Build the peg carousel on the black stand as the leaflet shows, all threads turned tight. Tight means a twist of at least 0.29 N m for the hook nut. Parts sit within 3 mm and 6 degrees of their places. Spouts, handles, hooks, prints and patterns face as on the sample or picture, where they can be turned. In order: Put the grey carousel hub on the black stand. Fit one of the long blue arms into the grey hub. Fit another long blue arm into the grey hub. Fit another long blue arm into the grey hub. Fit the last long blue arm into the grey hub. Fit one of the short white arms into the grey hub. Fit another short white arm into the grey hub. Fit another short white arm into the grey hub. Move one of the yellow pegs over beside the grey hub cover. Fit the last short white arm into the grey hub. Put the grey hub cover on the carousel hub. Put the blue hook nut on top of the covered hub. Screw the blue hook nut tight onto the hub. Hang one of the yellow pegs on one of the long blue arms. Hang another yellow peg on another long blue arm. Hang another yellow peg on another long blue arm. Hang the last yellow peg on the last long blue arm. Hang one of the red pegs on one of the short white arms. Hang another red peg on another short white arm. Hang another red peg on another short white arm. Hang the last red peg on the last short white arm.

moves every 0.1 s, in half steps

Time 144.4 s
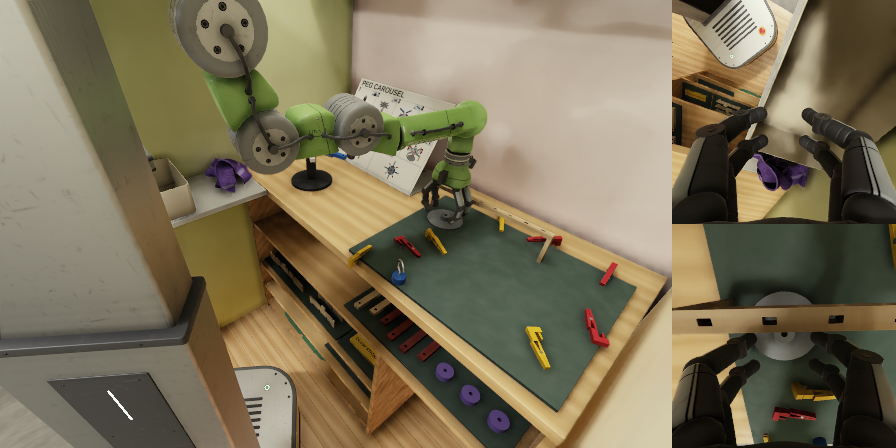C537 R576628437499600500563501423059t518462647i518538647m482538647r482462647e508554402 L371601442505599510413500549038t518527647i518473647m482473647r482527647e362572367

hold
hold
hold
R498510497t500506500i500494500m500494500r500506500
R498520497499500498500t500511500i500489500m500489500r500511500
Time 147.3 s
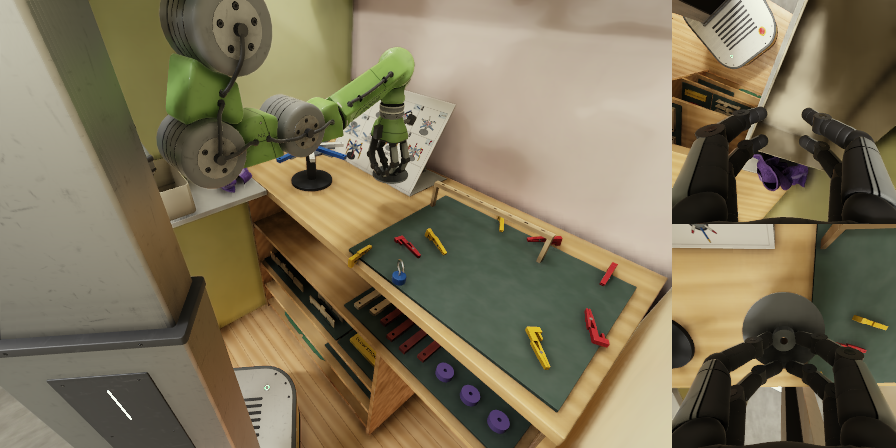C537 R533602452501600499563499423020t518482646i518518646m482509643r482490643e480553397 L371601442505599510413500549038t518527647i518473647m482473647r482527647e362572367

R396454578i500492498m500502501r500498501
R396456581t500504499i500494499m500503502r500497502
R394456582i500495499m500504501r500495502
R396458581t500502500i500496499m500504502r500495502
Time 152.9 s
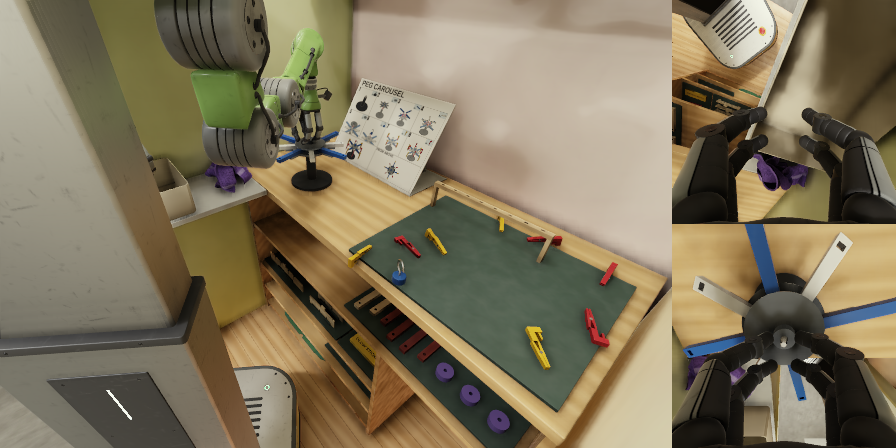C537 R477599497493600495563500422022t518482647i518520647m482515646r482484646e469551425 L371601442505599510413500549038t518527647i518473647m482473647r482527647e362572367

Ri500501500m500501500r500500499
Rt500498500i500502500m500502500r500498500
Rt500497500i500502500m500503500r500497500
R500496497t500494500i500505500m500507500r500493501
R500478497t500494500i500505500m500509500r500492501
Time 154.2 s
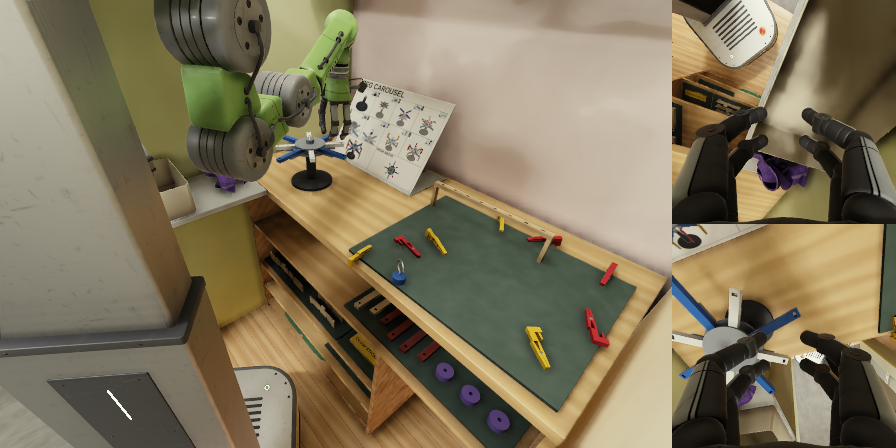C537 R502588478493600498533501406037t518474647i518526647m482526647r482474646e476547412 L371601442505599510413500549038t518527647i518473647m482473647r482527647e362572367

R600514417499570496500
R598514414499570496500
R591516409498570497500
R581518401498572497500
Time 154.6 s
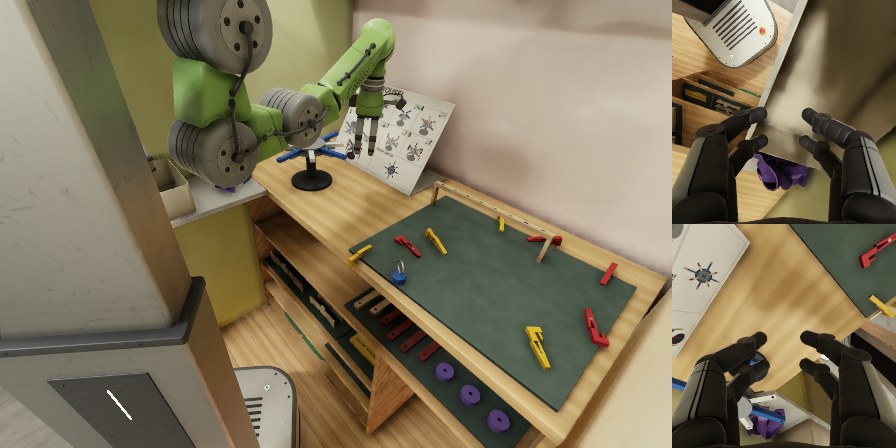C537 R524591460494600502480501402037t518474647i518526647m482526647r482474646e480552402 L371601442505599510413500549038t518527647i518473647m482473647r482527647e362572367

R571518394498572497500
R552520383498570497500
R533520375496570498500
R518520371496570498500
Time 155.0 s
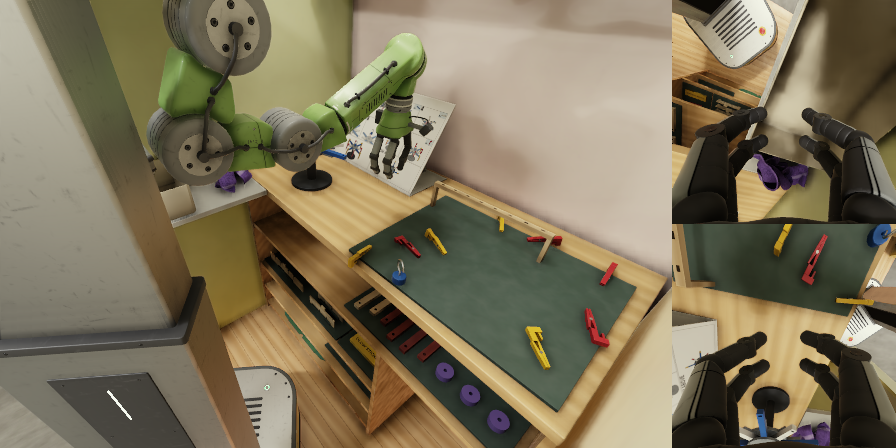C537 R536596435497600503433500426037t518474647i518526647m482526647r482474646e478558391 L371601442505599510413500549038t518527647i518473647m482473647r482527647e362572367

R508522371496570498500
R501524369496572498500
R500524370494572499500
R496530372494568499500
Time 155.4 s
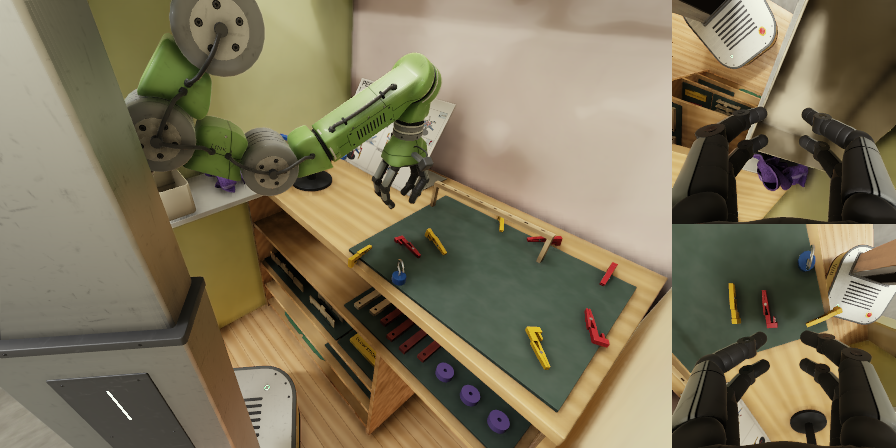C537 R537600407500600503404501471037t518474647i518526647m482526647r482474646e469564381 L371601442505599510413500549038t518527647i518473647m482473647r482527647e362572367

R496536378496562501500
R495542394496550501500e473516488
R497548417496534501500
R497546447497518500500
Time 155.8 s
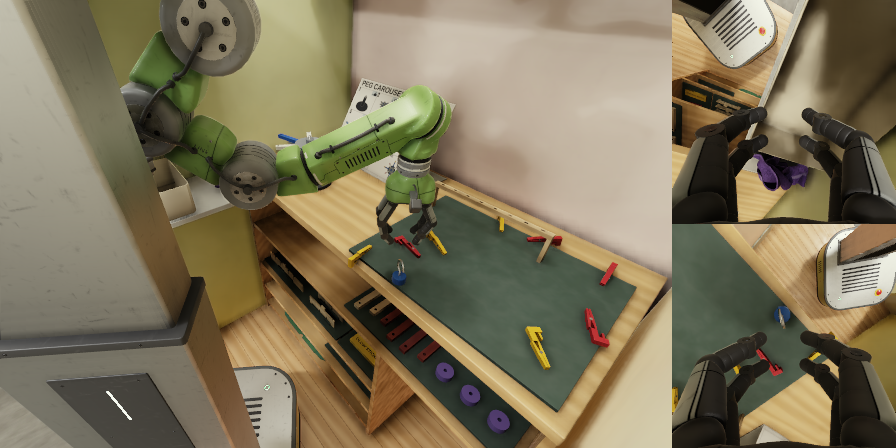C537 R536609384500600501400500507037t518474647i518526647m482526647r482474646e463569378 L371601442505599510413500549038t518527647i518473647m482473647r482527647e362572367

R498538471
R500528487497502500500
R501518494
R499508498
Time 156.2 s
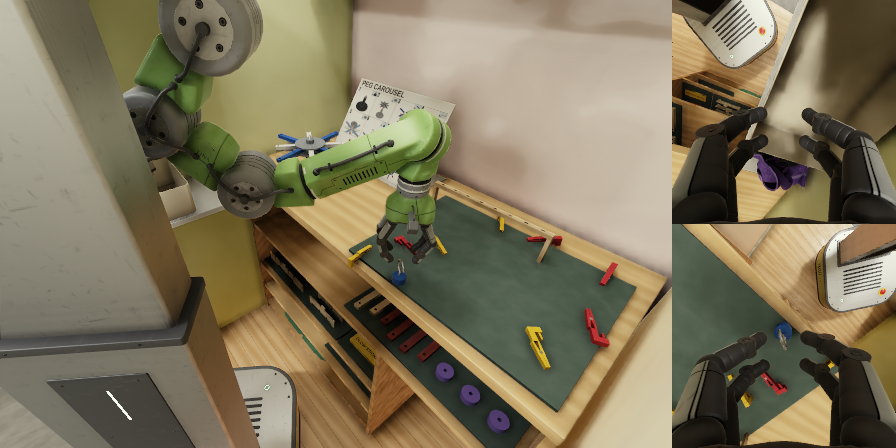C537 R536616380500600500401500511037t518474647i518526647m482526647r482474646e462573378 L371601442505599510413500549038t518527647i518473647m482473647r482527647e362572367

R499502498
hold
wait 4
R498500501
hold
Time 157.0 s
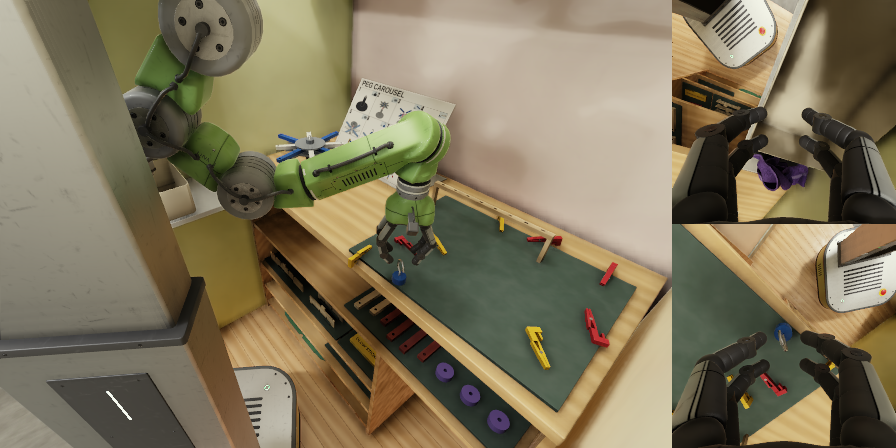C537 R536616380500600500401500511037t518474647i518526647m482526647r482474646e462574378 L371601442505599510413500549038t518527647i518473647m482473647r482527647e362572367

hold
hold
R502510499t500502499i500498499m500498499r500501500
R502522499t500509497i500487496m500488496r500511497
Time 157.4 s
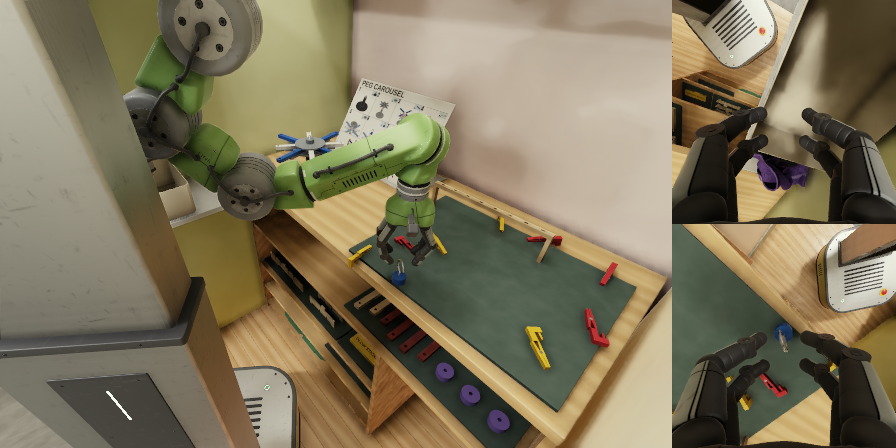C537 R537618380500600500401500511035t518475647i518525647m482526647r482474646e462574378 L371601442505599510413500549038t518527647i518473647m482473647r482527647e362572367

R500534500501498502500t500503500i500497500m500497500r500502500
R500542500t500505499i500492498m500492498r500508498
R500546500t500513495i500481493m500481493r500519493
R500546500t500499501i500502501m500502501r500498501
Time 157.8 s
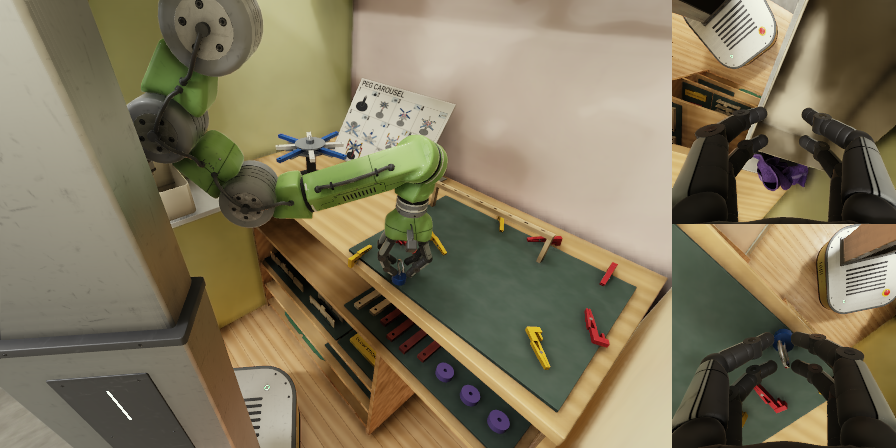C537 R537627380499600500400499510009t518486643i518511643m482511642r482488643e462578378 L371601442505599510413500549038t518527647i518473647m482473647r482527647e362572367

R499538498
R499528498
R499520498
R499512498t500499500
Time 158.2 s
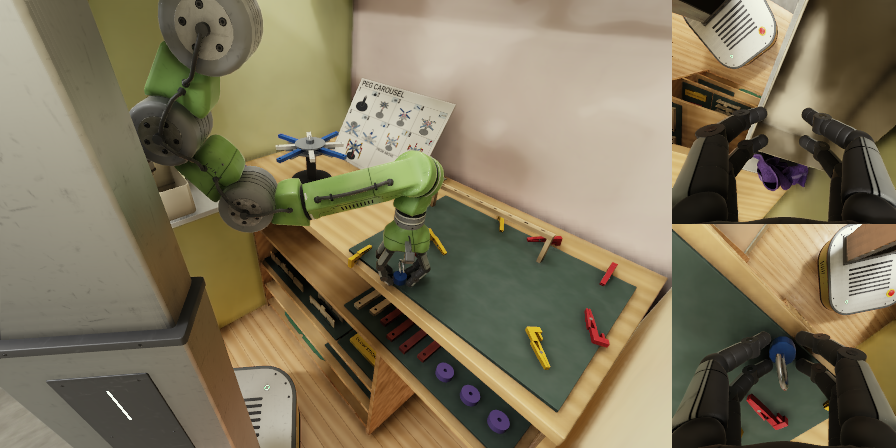C537 R537633380499600500401499510027t518478647i518521647m482522646r482478646e461581378 L371601442505599510413500549038t518527647i518473647m482473647r482527647e362572367

hold
R500500500i500501500
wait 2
Rt500503500i500497500m500497500r500502500
Rt500505500i500495500m500492500r500508500
Rt500505500i500495500m500493500r500510500
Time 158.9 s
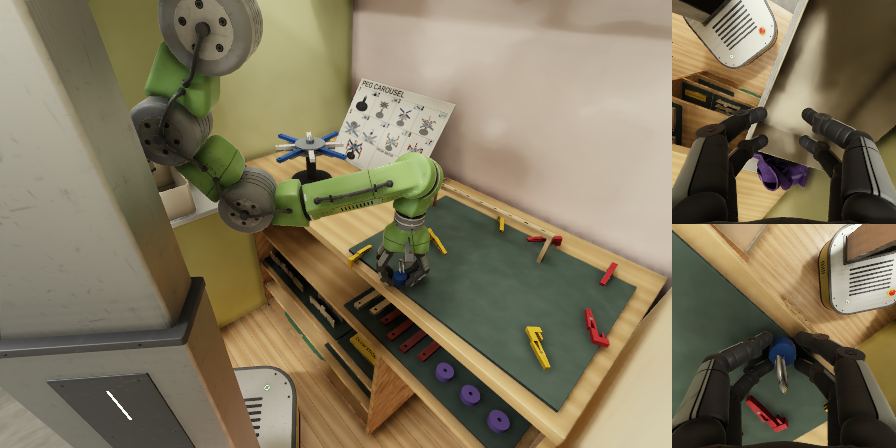C537 R537634380500600500401499510022t518481647i518519647m482518647r482481647e461581378 L371601442505599510413500549038t518527647i518473647m482473647r482527647e362572367

Rt500505500i500495500r500505500
Rt500505500i500495500m500495500r500505500
Rt500505500i500495500
Rt500508497i500488496m500488496r500512496
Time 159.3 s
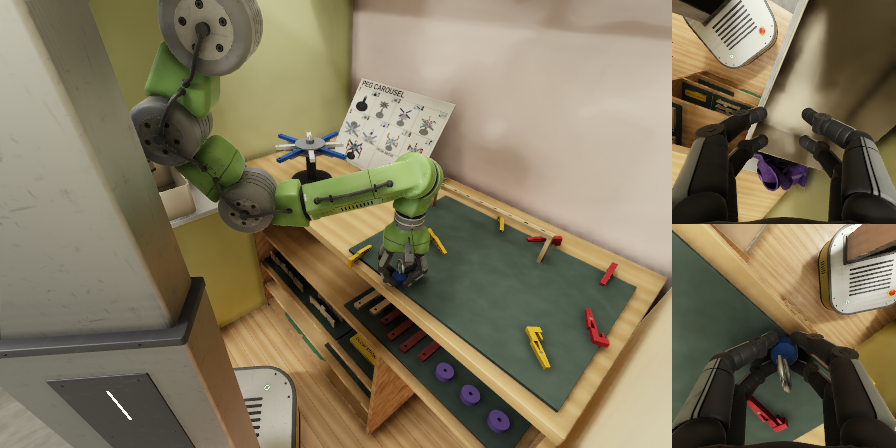C537 R537634380500600500401500510011t518487647i518514647m482513647r482487647e461581378 L371601442505599510413500549038t518527647i518473647m482473647r482527647e362572367

Rt500502500i500498500m500499500r500501500
Rt500507497i500490496m500491496r500509496
Rt500513495i500482492m500482492r500518492
Rt500514493i500480490m500480490r500520490
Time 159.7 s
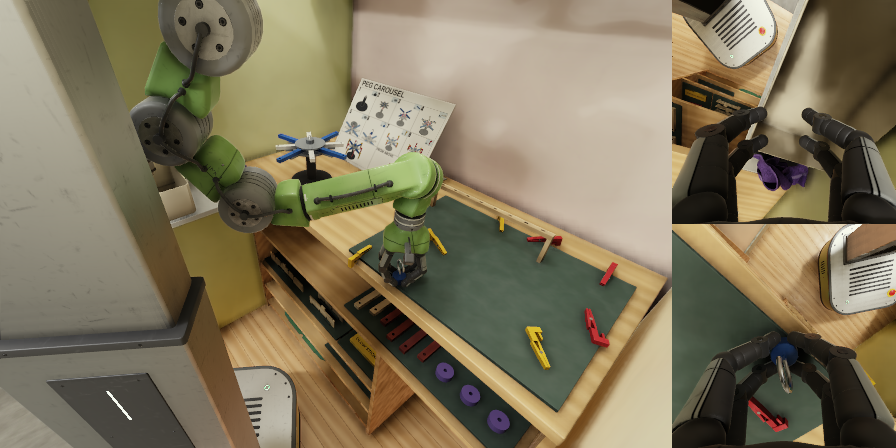C537 R537634380500600500401499510005t519490646i518511646m482509645r482490645e461581378 L371601442505599510413500549038t518527647i518473647m482473647r482527647e362572367

Rt500509496i500485493m500486494r500514494
Rt499504498i500491496m500493497r500508497
Rt499501499i500495498m500498499r500503499
Rt499501500i500496499m500499500r500503499
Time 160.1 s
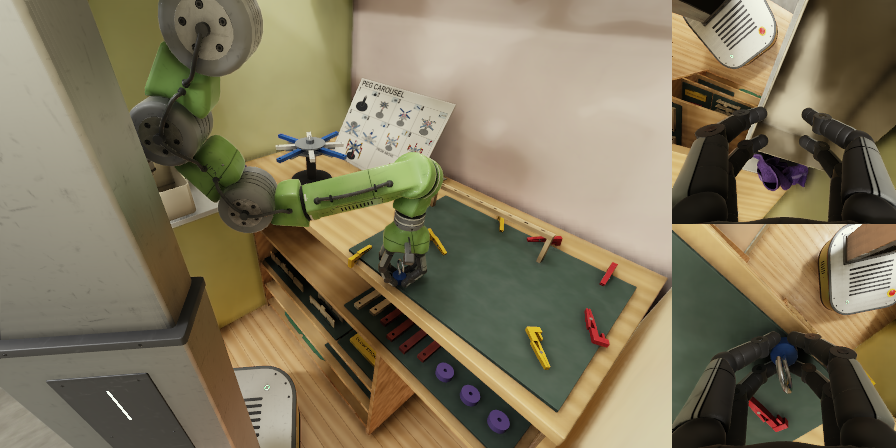C537 R537634380500600500401499510007t519489646i518512646m482510646r482489646e461581378 L371601442505599510413500549038t518527647i518473647m482473647r482527647e362572367

R499496498i500497499r500502499 L503500500
R499482498t500503499i500495498m500496498r500505498e500500500 L518498507e499490506
R500464503r500504498e503502500 L538494514e501486514
R500446517t500502499i500496499m500497499r500503499e506502501 L568490527503502498500e504486529
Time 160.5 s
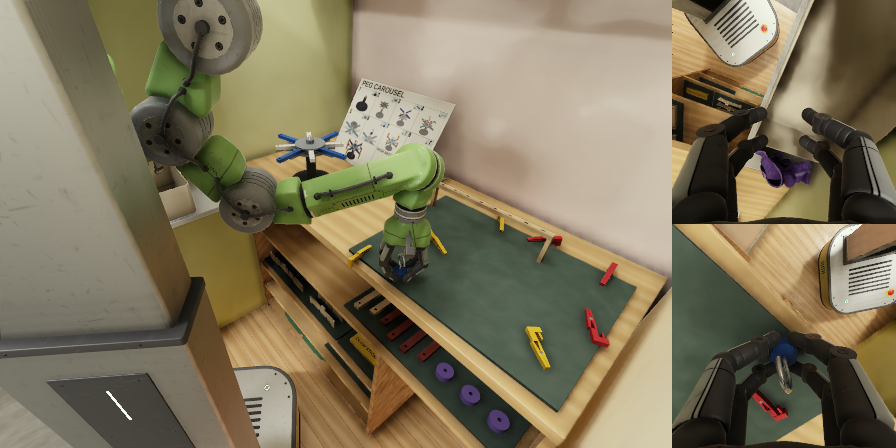C537 R537628381500600500401500510007t519489646i518512646m482510646r482489646e461581378 L377600445505599510413500549038t518527647i518473647m482473647r482527647e362570369

R500436537500496500500e508502501 L592486539506504495500e510488540
R503436568500480500500t500503499i500495498m500496499r500505498e510498500 L608484544509504496500e519498551
R505442594500460503500t500504498i500493497m500494498r500506498e515492504 L618484546512506493500e529510558
R506450608500436503500m500495498 L621484547513508490500
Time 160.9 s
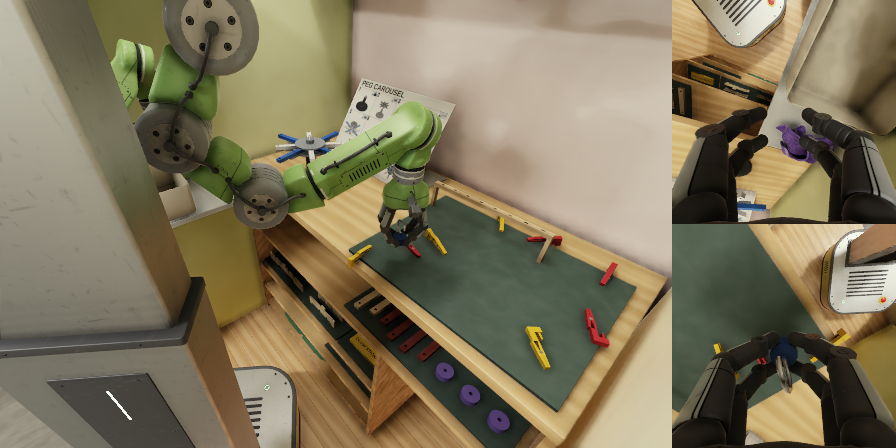C537 R538615397501600500401501488007t519489646i518512646m482510646r482489646e466580379 L401597454509598517415499552038t518527647i518473647m482473647r482527647e366569380

R507456615500418503500i500494498 L622482548514508489500
R502460616501410502500 L621482547514508489500
R499462616503406500500t499505498i500492497m500494497r500508497 L621484547514508489500
R498464617503404500500m500493497 L621486547516508488500
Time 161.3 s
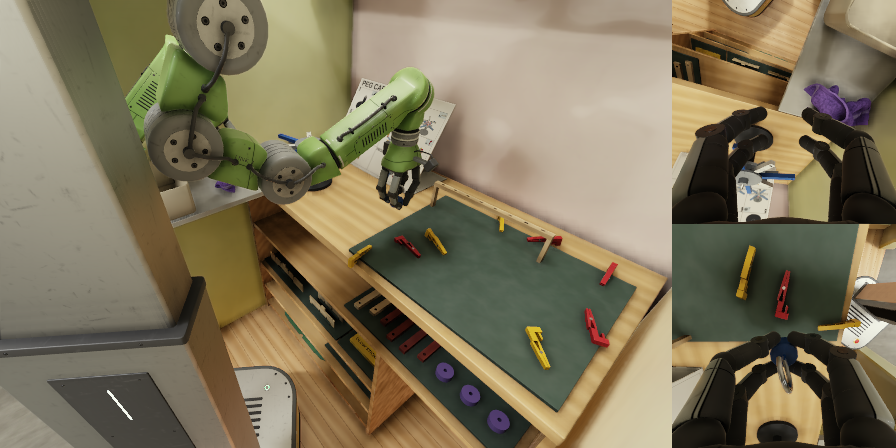C537 R538607423500600499430499428007t519489646i518512646m482510646r482489646e475571386 L428594465516595525418499557038t518527647i518473647m482473647r482527647e377571393

R494466618503404500500i500491496 L621488547515508486500
R483466613503404500500 L619494545513508488500
R470464610502404499500 L617502545512508489500
R454464605502404499500 L600516540511506492500
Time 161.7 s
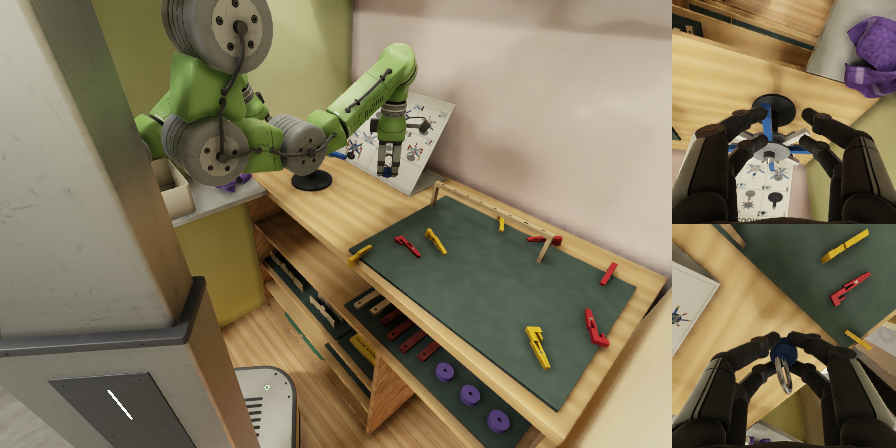C537 R534600448500600499495499400006t519489646i518511646m482510646r482489646e481562396 L455594476524592531421500561038t518527647i518473647m482473647r482527647e391569403

R436466598503404500500t500506498m500492497r500509497e495452539 L580528533510504493500e524502512
R422468589503406500500e486464535 L550534520e522504513
R415468584503406500500e486476538 L524532509e513508508
R412470579501404502500t499505498m500493497r500508496e494492522 L510528503e503508500
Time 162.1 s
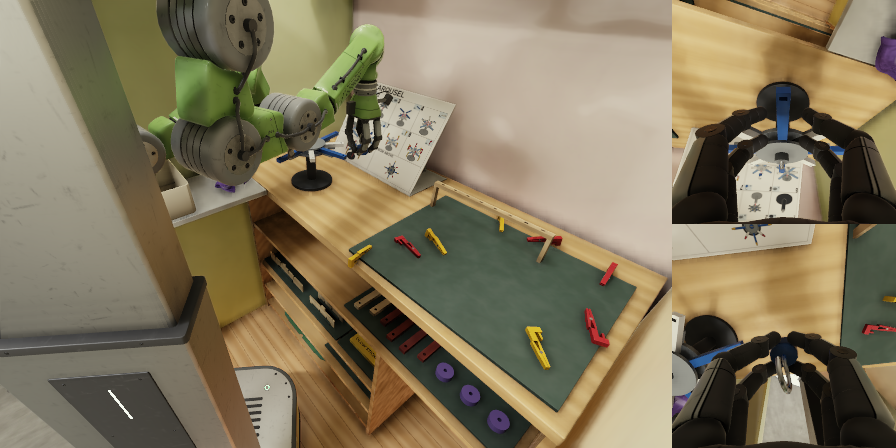C537 R518593468500600499562499422006t519489646i518512646m482510646r482490646e478554405 L465602480526591533422500562038t518527647i518473647m482473647r482527647e397569406

R412468579501404502500t499504499i500493498m500495498r500507497 L503520500
R409472579501406502500t499503499i500494498m500496499r500505498e480456543 L500518500e499506498
R408474577501406502500i500495498m500497499 L499520498
R408480574501408502500t500502499i500496499r500503499 L499520498
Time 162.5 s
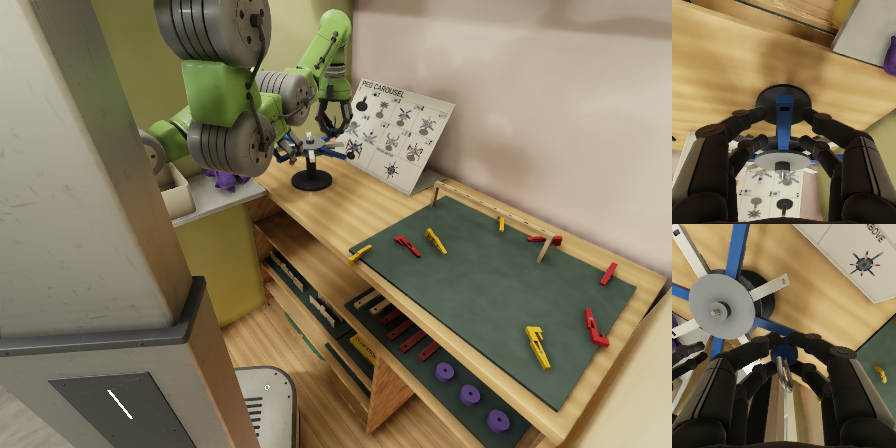C537 R498588486500600499598500482007t518489646i518512646m482510646r482490646e474546414 L465606480527590534422500562038t518527647i518473647m482473647r482527647e397570406

R411486572501416502500t500501499i501497499m501498499r501502499 L496522498
R424498562503434500500i501498499m501499499r501501499 L496516498
R439512549503454500500t499500500 L498510497
R460522530503476500500t499503499i501495498m501496498r501504498 L500504497
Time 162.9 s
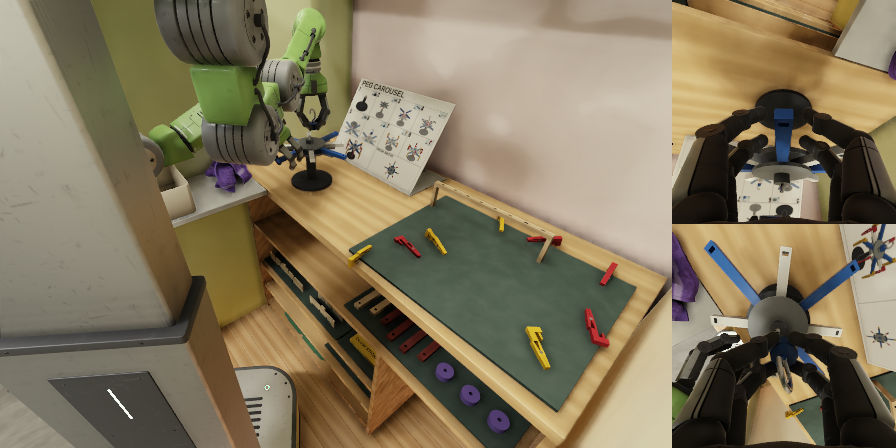C537 R483589498500600499596500527008t518488646i518512646m482511646r482489646e469542424 L465610480527590534422500562038t518527647i518473647m482473647r482527647e396572405

R480524513t500506498i501490497m501492497r501509497
R491522504501500502500t500509496i501488495m501489495r501512495 L498498497
R497516500
Rt499506497i501490495m501491496r501510496
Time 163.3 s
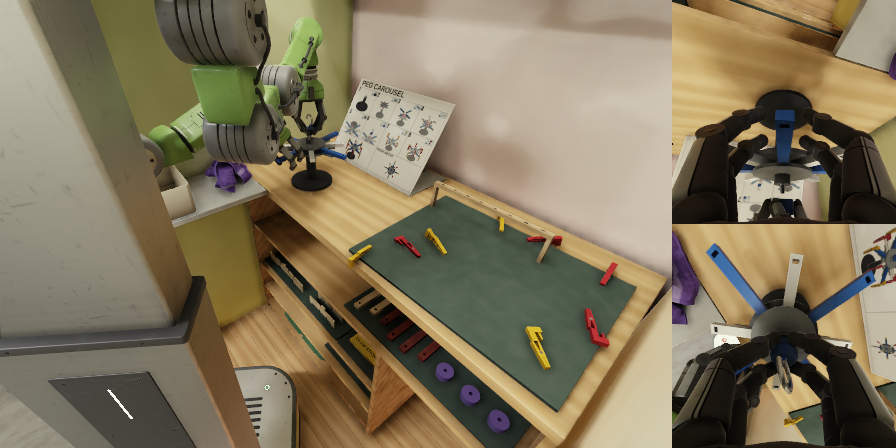C537 R481593500500600499596500528006t519490645i518511646m482509645r482490645e468545425 L465610480527590534422500562038t518527647i518473647m482473647r482527647e396572405

Rt499503499i501494498m501496499r501505498
hold
hold
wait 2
Rt500503499i501494498r501504499
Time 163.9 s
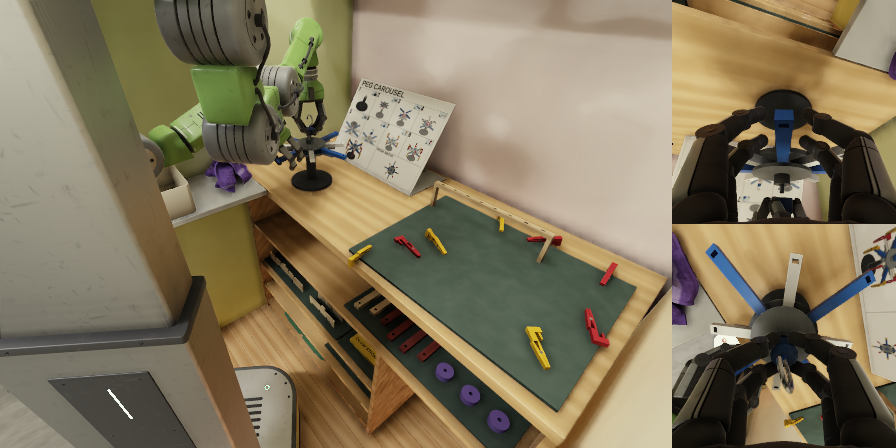C537 R481593500500600500596500528007t518489646i518512646m482510646r482490645e468545425 L465610480527590534422500562038t518527647i518473647m482473647r482527647e396572405

Ri501495498m501496499
hold
Rm501497499
Rt499502499i501496498m501498499r501503499
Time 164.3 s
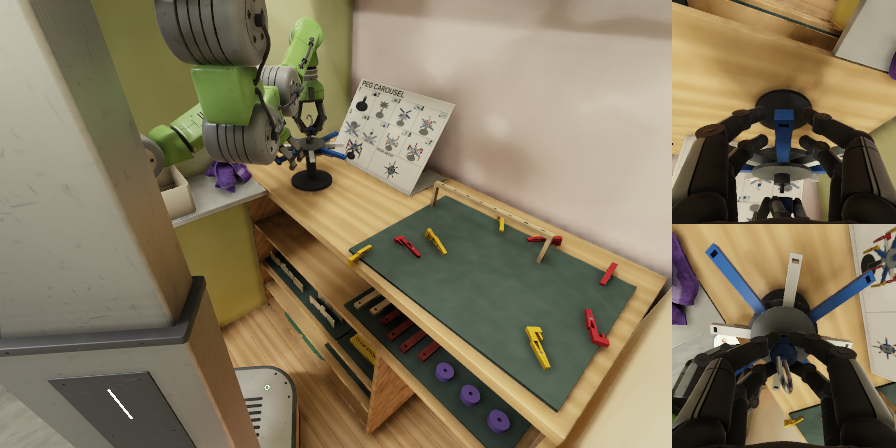C537 R481593500500600500596500528007t519489646i518512646m482510646r482489646e468545425 L465610480527590534422500562038t518527647i518473647m482473647r482527647e396572405

Rm501498499r501503499
Rm501498499r501503499
Ri501497499m501498499r501503499
Rt500503499i501495498m501496498r501504498
R498498497t500504499i501494498m501495498r501505498 L500496497
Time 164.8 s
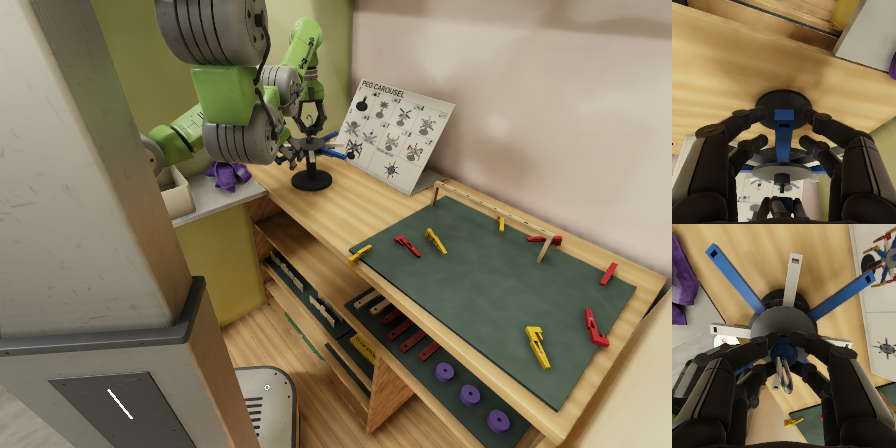C537 R481593500500600500596500528007t518489646i518512646m482511646r482489646e468545425 L465610480527590534422500562038t518527647i518473647m482473647r482527647e396572405

Ri501494498m501495498
Ri501494498r501506498
R498496497i501494498r501505498
Rt499502499i501495499m501497499r501504499
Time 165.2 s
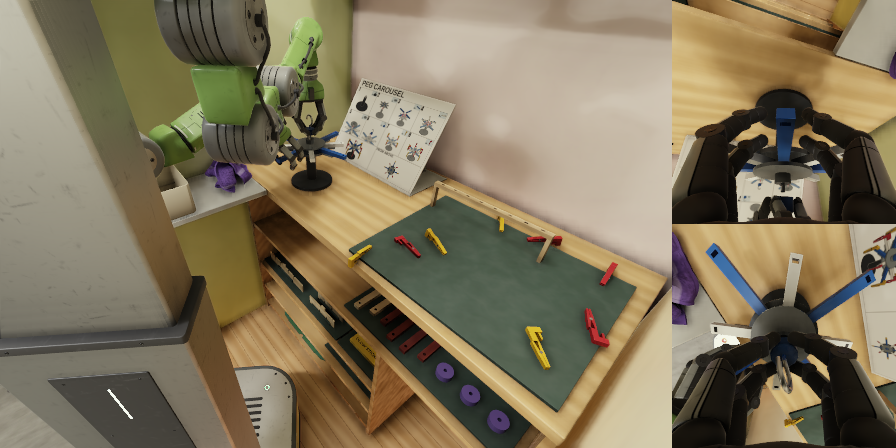C537 R481593500500600500596500528007t519489646i518512646m482510646r482489646e468545425 L465610480527590534422500562038t518527647i518473647m482473647r482527647e396572405

R496502495502500499500i501496499m501498499r501503499 L496500498
R497508492m501498499r501503499 L495502496500500497500
R497508490502500499500t500502499m501498499r501503499 L495502496
R498506494m501497499r501503499
